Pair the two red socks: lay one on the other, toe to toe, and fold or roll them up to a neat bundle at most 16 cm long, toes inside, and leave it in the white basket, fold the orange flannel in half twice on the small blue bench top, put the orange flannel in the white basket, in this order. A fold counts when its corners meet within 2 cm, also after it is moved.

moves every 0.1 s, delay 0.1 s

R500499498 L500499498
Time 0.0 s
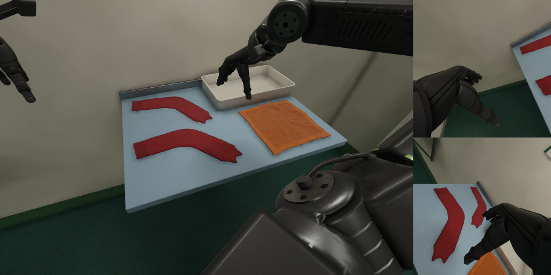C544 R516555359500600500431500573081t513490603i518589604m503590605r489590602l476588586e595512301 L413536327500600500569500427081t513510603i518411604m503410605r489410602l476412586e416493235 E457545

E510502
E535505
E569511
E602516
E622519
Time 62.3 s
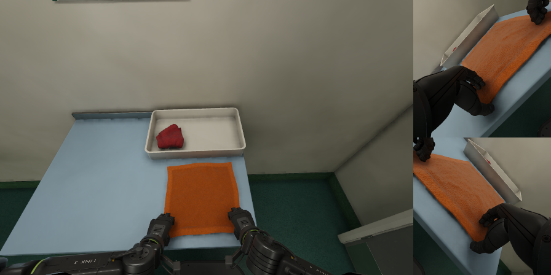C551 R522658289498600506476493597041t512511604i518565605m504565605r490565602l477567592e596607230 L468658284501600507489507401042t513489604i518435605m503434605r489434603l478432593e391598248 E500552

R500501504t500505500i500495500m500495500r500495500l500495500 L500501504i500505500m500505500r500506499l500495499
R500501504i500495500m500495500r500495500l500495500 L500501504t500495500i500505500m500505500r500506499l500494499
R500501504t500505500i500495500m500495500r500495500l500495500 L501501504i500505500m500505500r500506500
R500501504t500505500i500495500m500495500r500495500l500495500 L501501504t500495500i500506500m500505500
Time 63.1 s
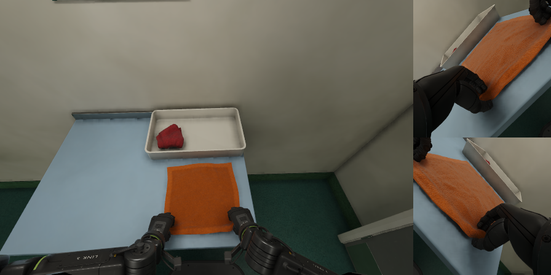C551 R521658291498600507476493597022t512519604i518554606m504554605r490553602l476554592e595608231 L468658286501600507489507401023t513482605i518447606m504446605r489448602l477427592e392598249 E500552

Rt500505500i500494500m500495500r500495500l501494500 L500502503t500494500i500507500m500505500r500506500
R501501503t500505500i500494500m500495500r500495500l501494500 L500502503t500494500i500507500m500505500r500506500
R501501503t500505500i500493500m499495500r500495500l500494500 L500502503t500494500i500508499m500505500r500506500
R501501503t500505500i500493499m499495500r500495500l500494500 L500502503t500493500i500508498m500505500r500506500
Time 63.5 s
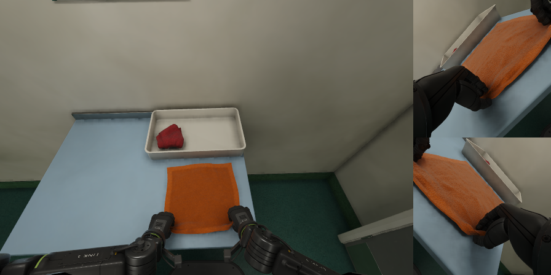C551 R521658292498600507476493597011t512524605i518547606m504548605r490547602l477547592e595608231 L468658287501600507489507401012t513477605i518453606m504452605r490454603l477427592e392598249 E500552

R500501503t500506500i500493498m500495500r500495500l500495500 L500502503t500492499i500507498m500505500r500506500
R500501504t500507500i499494498m500495500r500495500 L500502504t500496499m500506500
R500501504t500503499m500494499r500496500 L500502504i499502499m500506499
Rt500507498i499497499m500499499 Lt500492498i499503499m500501499
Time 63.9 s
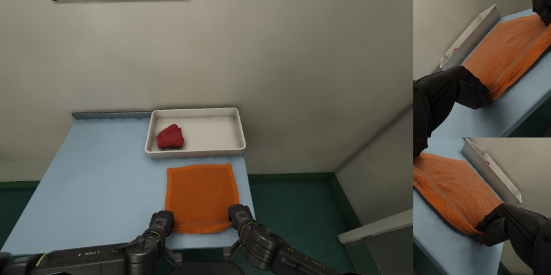C551 R521658293498600507476493597004t512526606i518543606m503543606r490541603l476540592e594608232 L468658288501600507489507401007t513477606i519459605m504457606r490461603l477427592e392598250 E500552

R501501502t501513497i499494498m501498499 Lt500485497i499505498m500501499
R503492500500501499500t502519495i499492497m501497498 L499493500t500480495i499507497m500502498
R505481499t502520494i499491496 L498481498499498500500t500479494i499509496l500499500
R506469497500502500500i499490496m500495498 L498470497e496497491
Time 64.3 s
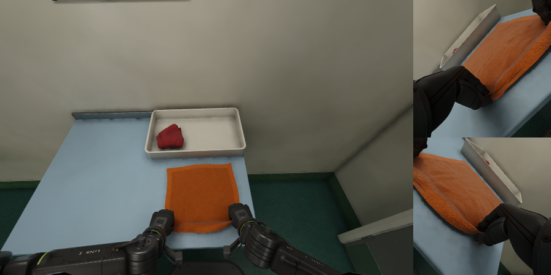C551 R521658294498600507476493597003t512527605i518543606m504542605r490539603l477540592e594608233 L468658289501600507489507401004t514475605i518459605m503458605r490462603l477426592e392598250 E500552

R507463496500503500500 L498463496500497500500e499502480
R506470496 L498470496500497501500m500504498e501504478
Ll500499500e502504484
hold
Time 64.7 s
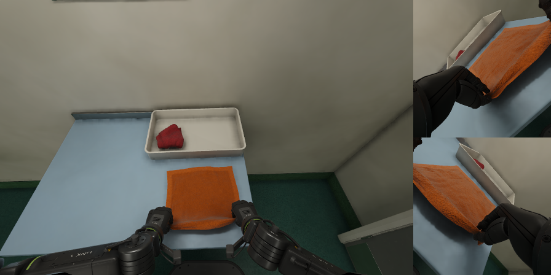C551 R523648293498600507479493598002t513529605i518544606m503543606r490538603l477540592e596607232 L468648288501600506492506400003t515473605i520458605m503457605r490462603l477426592e391598246 E500552

R502498500
hold
hold
R500492513500501500500 L500492512500499500500e506507490
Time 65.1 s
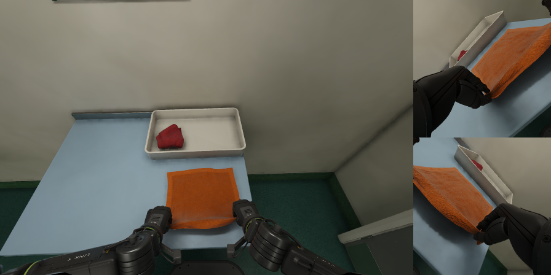C551 R523646293498600507480493598002t513529605i518544606m503543606r490538603l477540592e596607232 L468646288500600506493506400003t515473605i520458606m503457605r490462603l477425592e392599244 E500552

R500484526 L502483526500498500500e519519477
R499476540500503500500 L503475540501497500500e543536459
R497472548e475516529 L503472548501497500500e577550443
R498478553499504500500e457525516 L500479553500495500500e597551451
